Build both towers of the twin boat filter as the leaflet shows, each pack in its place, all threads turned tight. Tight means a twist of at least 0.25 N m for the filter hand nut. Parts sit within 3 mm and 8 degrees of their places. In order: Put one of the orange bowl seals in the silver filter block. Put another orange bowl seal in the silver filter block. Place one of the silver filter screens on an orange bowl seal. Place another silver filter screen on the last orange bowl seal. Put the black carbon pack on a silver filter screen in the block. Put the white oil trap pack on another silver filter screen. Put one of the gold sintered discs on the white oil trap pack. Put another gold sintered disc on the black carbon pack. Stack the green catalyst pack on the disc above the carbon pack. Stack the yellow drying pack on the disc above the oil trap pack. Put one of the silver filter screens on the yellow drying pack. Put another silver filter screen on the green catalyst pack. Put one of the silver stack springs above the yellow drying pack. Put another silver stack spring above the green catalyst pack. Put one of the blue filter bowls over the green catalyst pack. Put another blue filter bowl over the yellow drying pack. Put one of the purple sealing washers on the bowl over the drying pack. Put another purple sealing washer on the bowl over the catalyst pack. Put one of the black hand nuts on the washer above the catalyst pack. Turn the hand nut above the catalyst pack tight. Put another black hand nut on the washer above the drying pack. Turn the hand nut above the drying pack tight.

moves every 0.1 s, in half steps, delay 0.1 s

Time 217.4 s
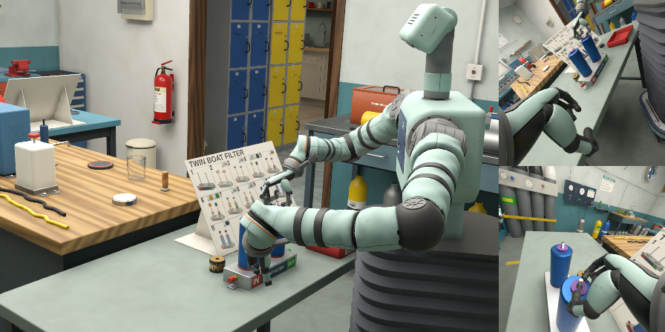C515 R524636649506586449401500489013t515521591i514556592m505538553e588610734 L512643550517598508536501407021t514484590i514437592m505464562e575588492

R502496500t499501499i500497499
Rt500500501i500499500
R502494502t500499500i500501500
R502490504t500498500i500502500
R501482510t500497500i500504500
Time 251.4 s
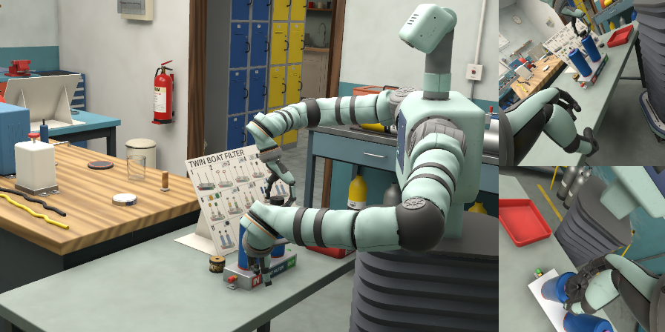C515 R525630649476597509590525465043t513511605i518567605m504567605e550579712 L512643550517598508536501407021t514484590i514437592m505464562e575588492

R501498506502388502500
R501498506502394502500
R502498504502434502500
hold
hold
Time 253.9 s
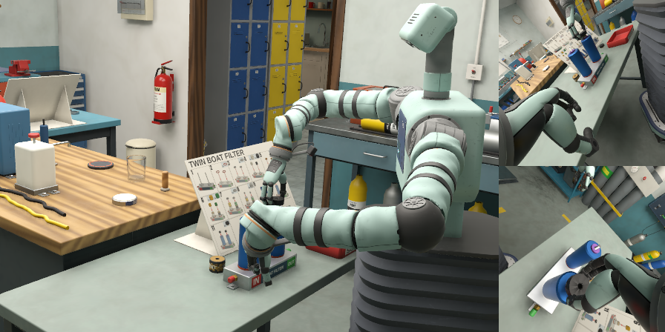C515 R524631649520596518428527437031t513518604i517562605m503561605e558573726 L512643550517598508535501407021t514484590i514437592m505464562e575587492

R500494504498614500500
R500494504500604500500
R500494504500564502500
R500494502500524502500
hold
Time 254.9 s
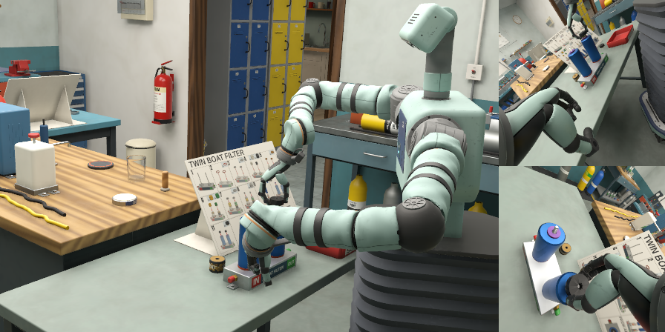C515 R524631649526597495405526519033t513517604i518562605m503561605e552565718 L512643550517598508535501407021t514484590i514437592m505464562e575587492

R502494500500446500500t499499500i500502500m500502500e515526522
R504496498500408498500i500502500m500502500
R504498500500392498500t500495500i500504500m500505500
R504498500498390500500t500496500i500504500m500505500
R504498500498390500500i500502500m500503500
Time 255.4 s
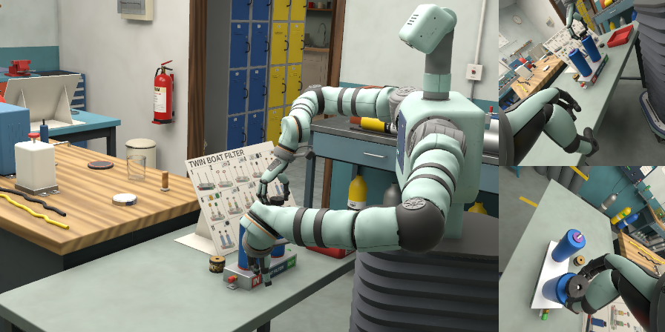C515 R524630649524596512412527461040t513513604i518566605m503565605e556571724 L512643550517598508536501407021t514484590i514437592m505464562e575588492

R504498500500390500500t500501500i500499500m501500500
R506498499500390500500t500501500m500499500
R506498499500388500500i500499500m500499500e492526483
R506498499500388500500
R506498501500390500500
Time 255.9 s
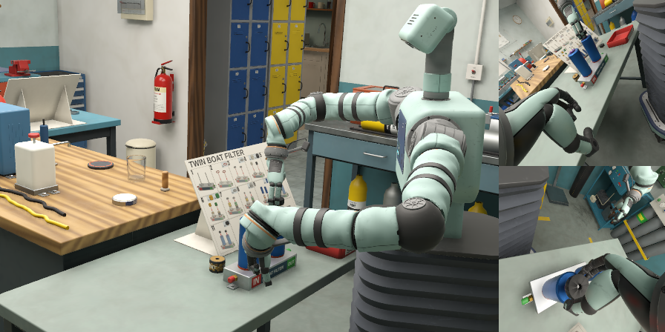C515 R524630649502596526491526404044t513511604i518567605m503567605e557577724 L512643550517598508536501407021t514484590i514437592m505464562e575588492

R506498503500390500500
R506498503500388500500
R504498503502388500500
R505498505502390500500
R503496506502390500500
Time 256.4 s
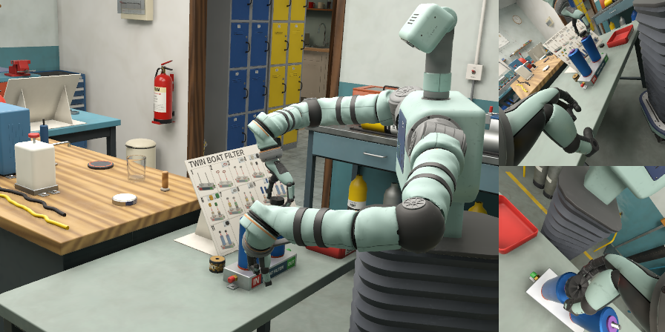C515 R525630649479597514579526445043t513511604i518567605m503567605e551579715 L512643550517598508536501407021t514484590i514437592m505464562e575587492

R503496506502390502500
R503498506502390502500
R503498506502396502500e489502473
R502496504502436502500
R502496502502478502500
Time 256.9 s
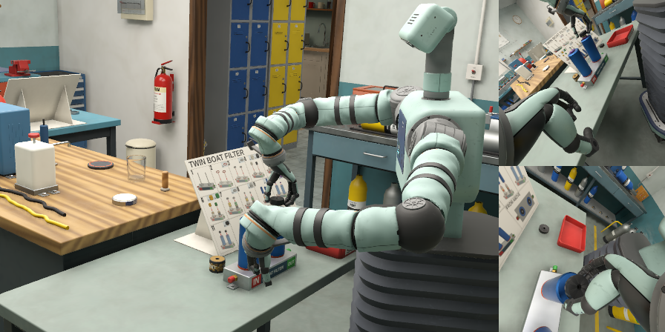C515 R525630649477597489588526539043t513511604i518567605m503567605e547579706 L512643550517598508536501407021t514484590i514437592m505464562e575587492

R500498504
hold
hold
hold
R502496502500504500500t500506500i500495500m500494500
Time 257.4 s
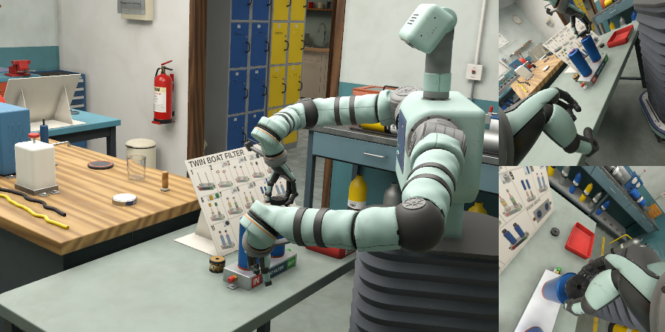C515 R525630649477597488584526548043t513511604i518567605m503567605e547579705 L512643550517598508536501407021t514484590i514437592m505464562e575588492

R502498502500506500500t500511500i500489500m500489500
R502498502500510500500t500504500i500497500m500499500
R502498502500520500500t501512498i500493499m500499499
R502498500498554500500t502524493i499486496m501495497
R504498498498590500500t504529490i499482495m501491497
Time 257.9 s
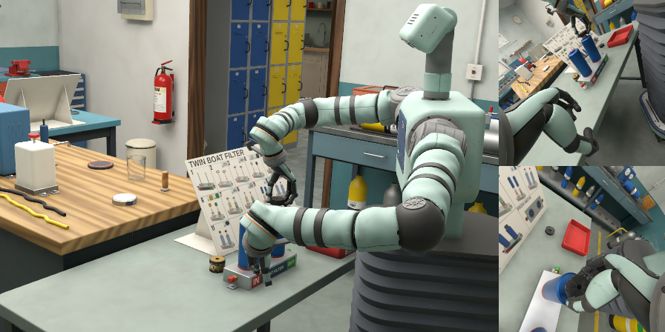C515 R525631649476597491590526535034t512516604i518563605m503563605e547578706 L512643550517598508536501407021t514484590i514437592m505464562e575588492

R504496498500608500500i499482495e513508527
R504494498500612500500t504529490i499479494m500489497
R504494498500610500500
R504494498498610500500
R502494498498612502500
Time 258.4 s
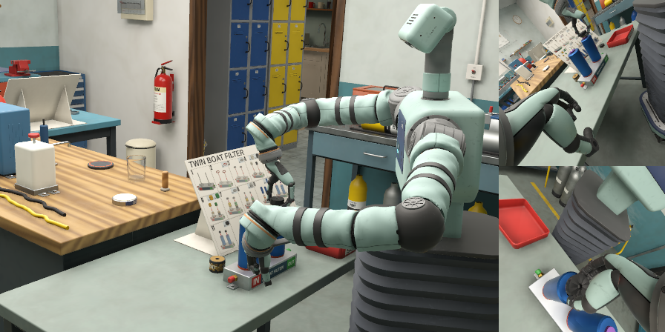C515 R524631649479596517577526442032t512518604i518562605m503561605e551579713 L512643550517598508536501407021t514484590i514437592m505464562e575587492

R500494500498612500500
R500494500498610500500t505530489
R498494500498610500500
R498494502498612502500e517486526
R500494502498610502500
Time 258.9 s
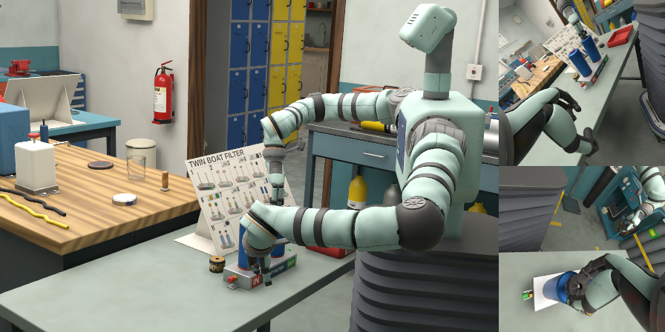C515 R524631649504596527488527405031t513518604i518562605m503561605e557577723 L512643550517598508535501407021t514484590i514437592m505464562e575587492

R500494502498610500500
R500494502498612500500
R500494504498610502500
R500494504498610502500
R500494504500612500500
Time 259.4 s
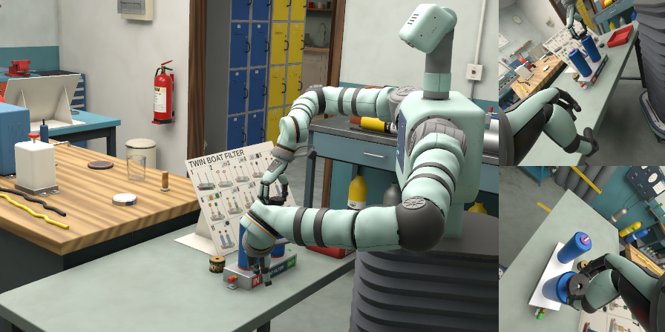C515 R524631649524597510411526463031t513518604i517562605m503561605e557571725 L512643550517598508536501407021t514484590i514437592m505464562e575588492

R500494504500604500500
R500494504500564502500
R500494502500524502500
hold
hold
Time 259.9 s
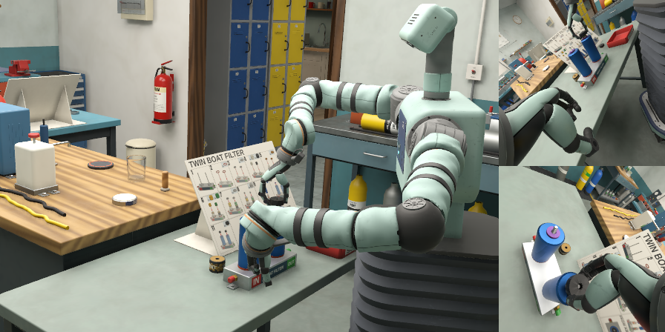C515 R525631649525597494406526521031t513518604i517562605m503561605e552564718 L512643550517598508536501407021t514484590i514437592m505464562e575588492

R500494502500496500500t503523493i500485496m500493498
R500494502500492500500t501508498i500495499m500498499
R500494500500490500500t500499500i500501500m500501500
R502494500500480500500m500501500e505514507
R502494500500446500500t499499500i500501500m500502500
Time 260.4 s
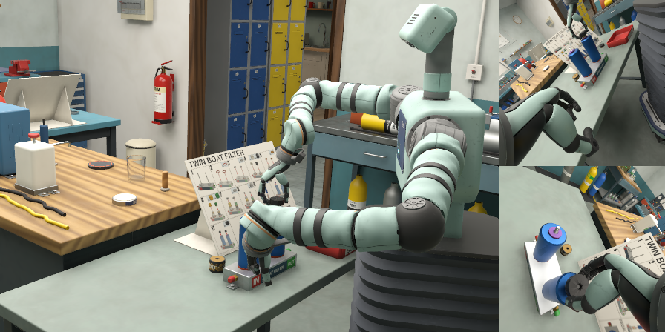C515 R524631649526597496405526515036t513515604i518564605m503562605e552565719 L512643550517598508536501407021t514484590i514437592m505464562e575588492

R504496498500410500500t499499500i500502500m500502500
R504496498500394500500t499495500i500504500m500505500
R504498500498392500500i500505500m501505500
R504500500498390500500t500498500i500502500m500503500
R504498500500390500500i500499500m500499500
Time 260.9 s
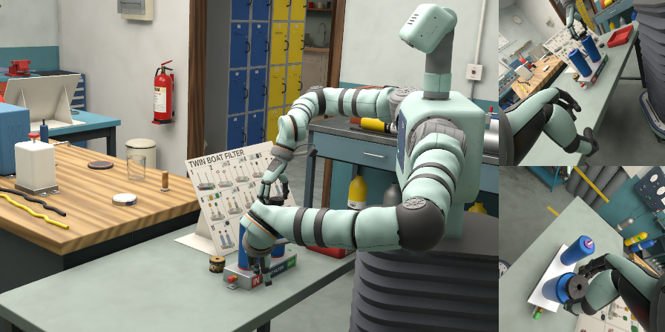C515 R524630649519597518428526436045t512510604i518569605m503568605e557572725 L512643550517598508536501407021t514484590i514437592m505464562e575588492

R506498499500392500500t500501500m500499500
R506498499500392498500e492526485
R506498501500390498500
R506498501500390500500
R506498501500390500500
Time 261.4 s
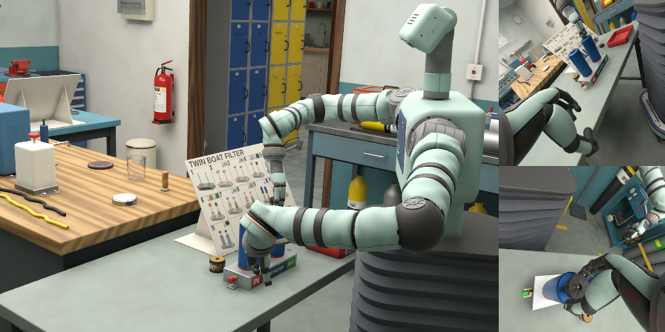C515 R524631649495596526519526405044t513511604i518567605m503567605e556577723 L512643550517598508536501407021t514484590i514437592m505464562e575588492

R506496501500390500500
R504496503500390500500
R505498505500392500500
R505498505502392502500
R505498505502390502500
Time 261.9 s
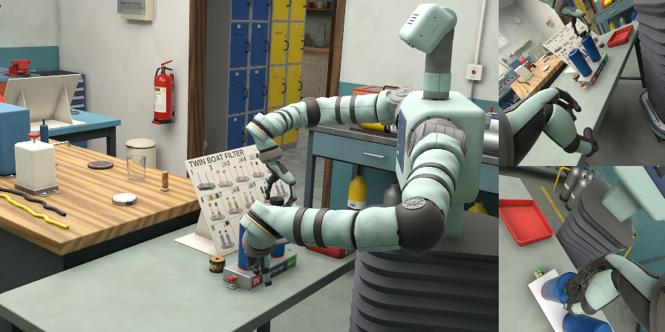C515 R525631649476597508591525468044t513511604i518567605m503567605e550579713 L512643550517598508536501407021t514484590i514437592m505464562e575588492

R503496506502390502500
R501496506502398502500
R500498504502436502500
hold
hold
